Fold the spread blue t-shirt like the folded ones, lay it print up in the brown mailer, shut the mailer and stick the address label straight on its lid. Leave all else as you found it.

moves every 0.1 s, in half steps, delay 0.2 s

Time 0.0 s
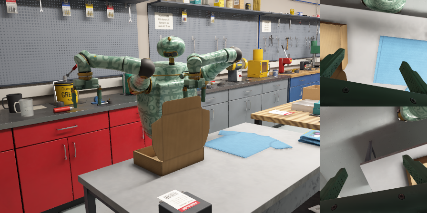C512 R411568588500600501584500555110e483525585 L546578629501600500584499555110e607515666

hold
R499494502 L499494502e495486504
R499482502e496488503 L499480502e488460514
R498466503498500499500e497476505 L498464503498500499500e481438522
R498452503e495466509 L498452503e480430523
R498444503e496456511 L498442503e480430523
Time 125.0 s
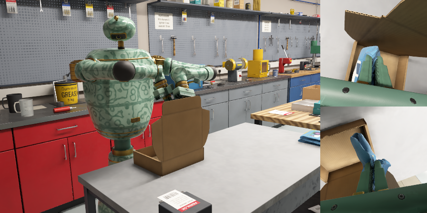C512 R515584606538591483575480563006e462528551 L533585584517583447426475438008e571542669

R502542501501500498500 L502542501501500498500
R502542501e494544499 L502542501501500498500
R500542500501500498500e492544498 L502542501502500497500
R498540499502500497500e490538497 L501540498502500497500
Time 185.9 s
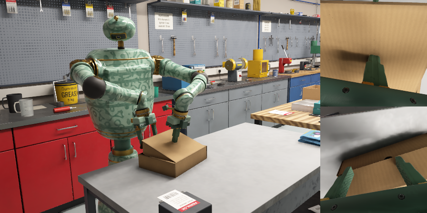C512 R484614582518598488568496573084e435539532 L514613574481597517577504564000e552545630

R510502503495494504500 L499500502504500505500
R510502499496496503500
R510504494
R508504493 L497500501
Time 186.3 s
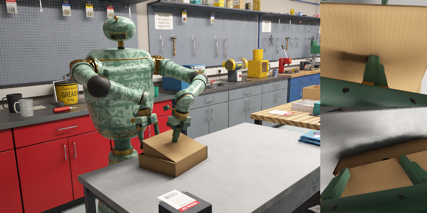C512 R486614583516598486564501577100e438538534 L514613574479596519577504564000e551545629

R508502493
R508502493
R506502494
R504500497
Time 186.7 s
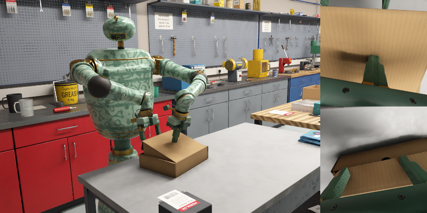C512 R487615582516598486564501577100e438539534 L514613574479596519577504564000e551545629

hold
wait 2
R501498498
R501496498
R504496497
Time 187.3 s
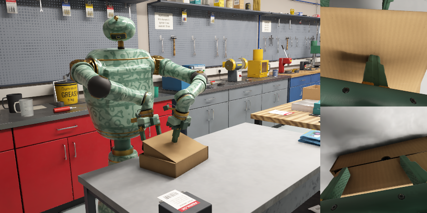C512 R488615581516598486564501577100e438539534 L514613574479596519577504564000e551545629

R505496496
R506498494
R506498494
R506498497
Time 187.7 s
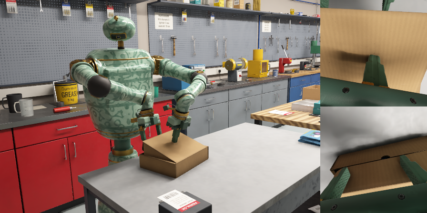C512 R489614581516598486564501577100e438538534 L514613574479596519577504564000e551545629

R506498497
hold
hold
hold
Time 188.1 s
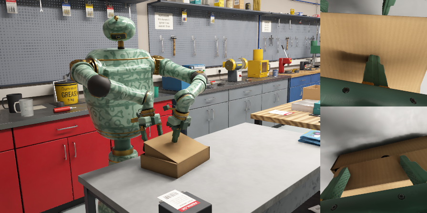C512 R490614580516598486564501577100e438538534 L514613574479596519577504564000e551545629

hold
R496500503
R493500505
R491500509
R491500509 L500498500
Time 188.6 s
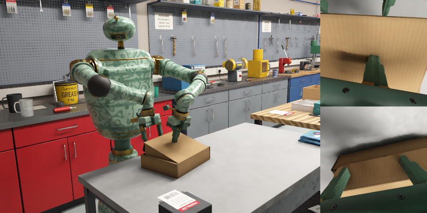C512 R489614580516598486564501577100e438538534 L514613574479596519577504564000e551545629

R492500507 L501492498496504503500
R490500506 L501482498493510505500
R490500506 L504480497488514505500
R493500505 L506484497484516507510
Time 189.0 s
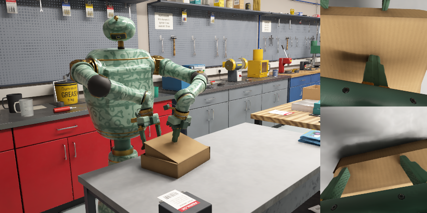C512 R488614582516598486564501577100e438538534 L514612574478596518578506562000e552545630

R499500506 L507490495482520508507
R502500508 L509492496479522509500
R504498509 L512492495479522509505
R505498507 L514494496481522510509
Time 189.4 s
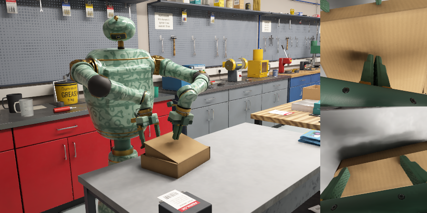C512 R487614583516598486564501577100e439538535 L515609572473596508586520548004e555546635

R507498508 L515494497481522510500
R505500507 L515494497479522509507
R505500507 L518494496478524511500
R505500507 L516494495478524511507
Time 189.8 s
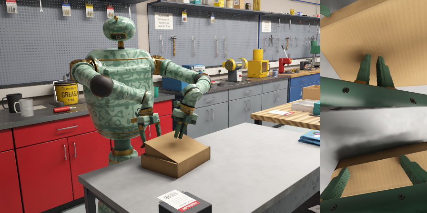C512 R488614584516598485564501577100e441538535 L518608572467595501590531532020e558549639

R505500507 L517496494481522510500
R505500507 L517498494481522510511
R505500507 L521500491479522509500
R505500507 L524502490479522509516
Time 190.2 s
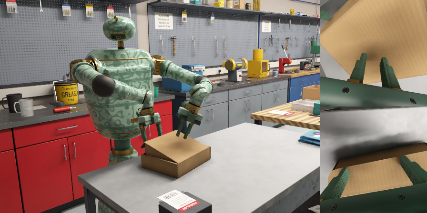C512 R489614586516598485564501577100e442538536 L522607570459591493591541510038e559553644

R502500505 L526504487479522509500
L528506483478522511515
L529508482479522509500
L528510483479522509512
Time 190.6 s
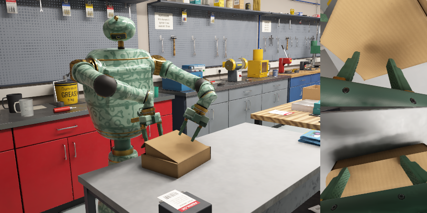C512 R490614587516598485564501577100e444538537 L528608567449585486586549486069e558557647

L527510485479522509500
L521510487481522510505
L515512490481522510500
L509514491479520509504
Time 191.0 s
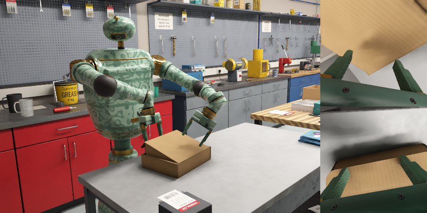C512 R490614587516598485564501577100e444538537 L533609564442579484579551467086e556560645

L507526492483516506500
L504536493488514505500
L498536495491510504500
L497526496493506501500
